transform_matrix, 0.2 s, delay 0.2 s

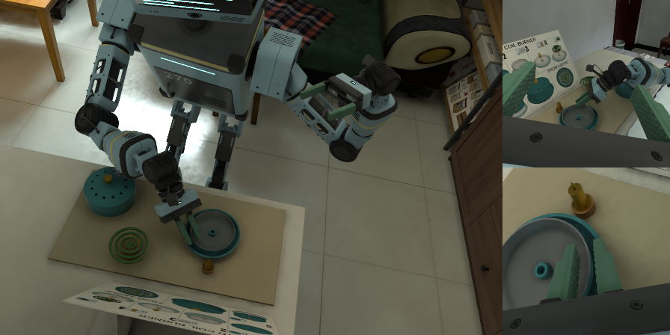R 586 189 50, 44 63 -64, 76 -64 -11, 17. L 305 396 380, 74 -67 -8, -67 -70 -24, 102. Base. Camera 1112 364 1067, -63 -7 -78, -28 95 14
right matrix: 0.481 0.758 0.440 0.586 0.438 -0.643 0.629 0.189 0.760 -0.110 -0.641 0.050; gripper: 0.017
left matrix: -0.105 -0.669 0.736 0.305 -0.233 -0.703 -0.672 0.396 0.967 -0.242 -0.082 0.380; gripper: 0.102
base: 0.000 0.000 0.000

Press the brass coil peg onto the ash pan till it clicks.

right matrix: 0.483 0.745 0.460 0.582 0.448 -0.662 0.601 0.157 0.752 -0.084 -0.654 0.092
left matrix: 0.041 -0.605 0.795 0.358 -0.244 -0.777 -0.580 0.373 0.969 -0.171 -0.180 0.332; gripper: 0.046
